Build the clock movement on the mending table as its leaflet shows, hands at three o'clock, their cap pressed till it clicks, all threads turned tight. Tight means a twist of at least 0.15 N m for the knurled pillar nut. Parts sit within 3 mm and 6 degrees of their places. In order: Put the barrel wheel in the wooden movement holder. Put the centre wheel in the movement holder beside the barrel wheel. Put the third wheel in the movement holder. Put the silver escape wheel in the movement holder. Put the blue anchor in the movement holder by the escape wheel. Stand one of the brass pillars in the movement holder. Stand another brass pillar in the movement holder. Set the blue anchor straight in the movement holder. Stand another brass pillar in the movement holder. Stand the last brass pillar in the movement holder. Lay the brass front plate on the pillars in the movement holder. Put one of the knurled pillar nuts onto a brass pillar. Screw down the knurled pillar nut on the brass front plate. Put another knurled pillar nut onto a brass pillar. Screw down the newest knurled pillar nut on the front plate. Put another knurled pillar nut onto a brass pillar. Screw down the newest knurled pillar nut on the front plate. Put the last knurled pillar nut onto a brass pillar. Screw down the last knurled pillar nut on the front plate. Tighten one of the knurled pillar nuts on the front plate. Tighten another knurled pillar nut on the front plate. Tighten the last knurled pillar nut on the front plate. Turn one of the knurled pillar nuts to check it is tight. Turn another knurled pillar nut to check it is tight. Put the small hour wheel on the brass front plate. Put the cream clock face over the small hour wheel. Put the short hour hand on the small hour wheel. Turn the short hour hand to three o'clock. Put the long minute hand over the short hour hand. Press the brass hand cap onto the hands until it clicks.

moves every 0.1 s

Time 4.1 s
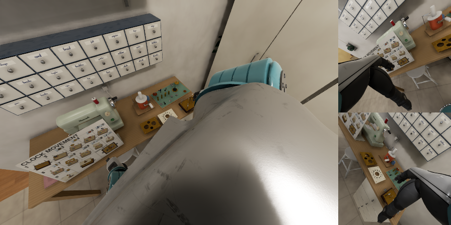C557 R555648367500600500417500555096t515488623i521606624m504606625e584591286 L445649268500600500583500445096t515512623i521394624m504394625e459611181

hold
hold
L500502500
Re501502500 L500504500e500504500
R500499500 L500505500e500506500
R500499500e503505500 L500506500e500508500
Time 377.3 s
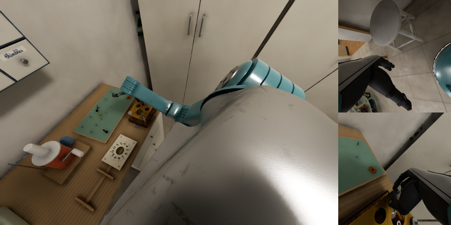C557 R455633363500600499496501600001t515534606i520556607m506545563e521604310 L451688172558577473581448529096t515512623i521394624m504394625e463596134

R503499501t504517490i502488493
Rt502514493i502489494
R500500500500500500500
Rt503516491i503487492
hold
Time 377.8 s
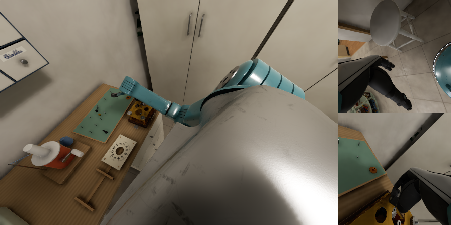C557 R453633362500600499496501600000t518541605i520550606m506545563e520604310 L450688172558577473581449529096t515512623i521394624m504394625e462596134

Rt503515490
hold
Rt502512491i503490492m500500501
Rt501502497i501502498m500501503
Rt500488501i499515502m500497507
Rt500483502i498520503m500498510
Rt499486502
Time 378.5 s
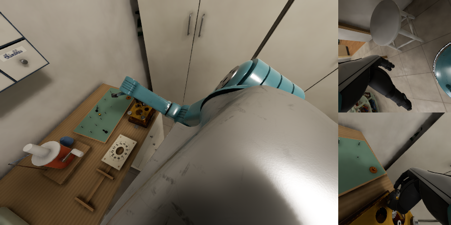C557 R454633362500600499496501600010t518529605i519566608m506543571e520604310 L451688172558577473581449529096t515512623i521394624m504394625e462596134

Rt499492501i498508501m500501505
hold
Ri500499500
R503500501500499500500i500499500
R509500504501496500500
R511501505501490500500t501501501
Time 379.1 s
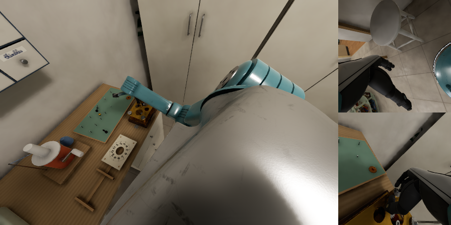C557 R455633363500600500493500600017t517525606i517569608m506544574e522604310 L451688172558577473581449529096t515512623i521394624m504394625e462596134

R507501503500484500500i500499500
R502500501500481500500t500501500
R499499500500481500500
R500500500500481500500
R500500500500481500500
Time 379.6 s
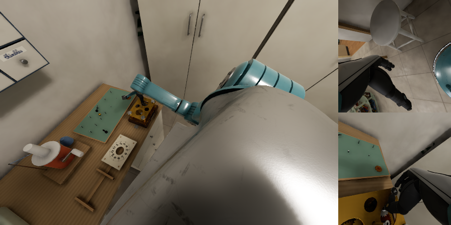C557 R457633364500600500462500592015t517526606i517568608m506544574e532603314 L451688172558577473581449529096t515512623i521394624m504394625e462596134

R500500500500481500500
R499500500500481500500
R500500501500481500500
R500500501499481500500
R500501500499484500500
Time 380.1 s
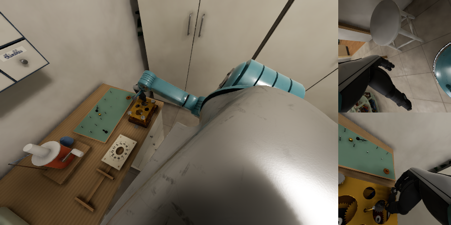C557 R457633364501600500432500574015t517526606i517568608m506544574e539600320 L451688172558577473581449529096t515512623i521394624m504394625e462596134

R500501500500487500500
R500501500500492500500
R500500500
R500500500500499501500
hold
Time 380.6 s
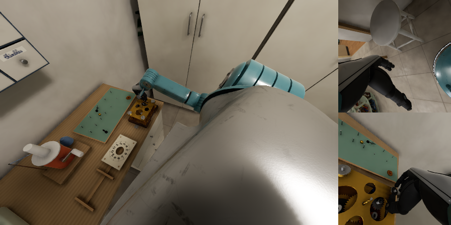C557 R457633364500600500423500564015t517526606i517568608m506544574e542598322 L451688172558577473581449529096t515512623i521394624m504394625e462596134

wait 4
R501500500
hold
hold
hold
Rt500504500i500495500
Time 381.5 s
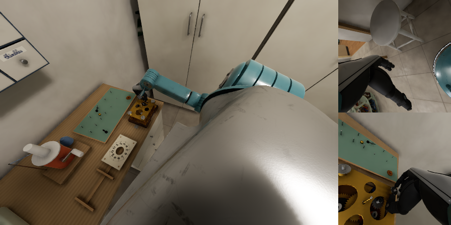C557 R457633364500600500423500564015t517526606i517568608m506544574e542598322 L451688172558577473581449529096t515512623i521394624m504394625e462596134

hold
Rt501504500i501495500
Ri501495500
Rt500502500i500500499
Rt500500499i500496498
Rt501508496i502490494m500500497
Rt501514493i503483491
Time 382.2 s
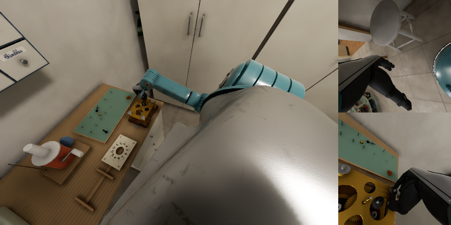C557 R457633364500600500423500564008t518530606i518563607m506544573e542598322 L451688172558577473581449529096t515512623i521394624m504394625e462596134

Rt502516492i504483490m500500497
Rt502518492i504481490m500500497
Rt502518491m500500497
Rm500500497
R501501499500504500500m500500497
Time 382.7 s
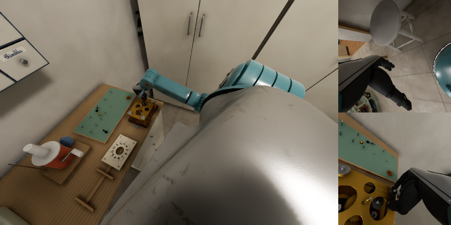C557 R457633364500600500424500565007t517530606i518562608m506544568e542598322 L451688172558577473581449529096t515512623i521394624m504394625e462596134

R501501499500511500500
R501501499500517500500m500500497
R501501500500519500500
R501501500500520499500i504481488m500500497
R502501500500520499500
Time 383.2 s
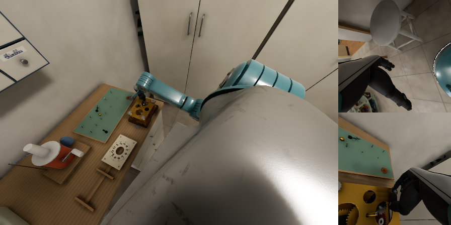C557 R457633364500600500443500582007t513531607i518562608m506544565e537602317 L451688172558577473581449529096t515512623i521394624m504394625e462596134

R502501500500517500500e489504493
R502501500500512500500t508518490m500501499
R500500500500498500500
hold
hold
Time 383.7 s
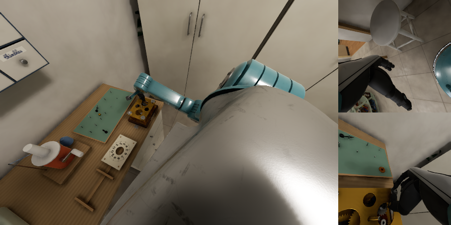C557 R457633364500600500452500587007t513531607i519562608m506545563e535602316 L451688172558577473581449529096t515512623i521394624m504394625e462596134

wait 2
Rt506514494i502485492
Rt502505498i500495498
Rt500499500i499500500
Rt499498500i499502500
Rt500497501i500502500
Rt500497501i500503500
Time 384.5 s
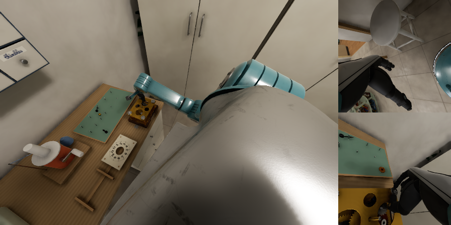C557 R457633364500600500452500588010t513529607i519564609m506545563e535602316 L451688172558577473581449529096t515512623i521394624m504394625e462596134

Rt500494500i499506500m500499502
Rt502495500i499507499m500499505
Ri498505499m500498507
Rt503499499m500499507
R500498500m500500506
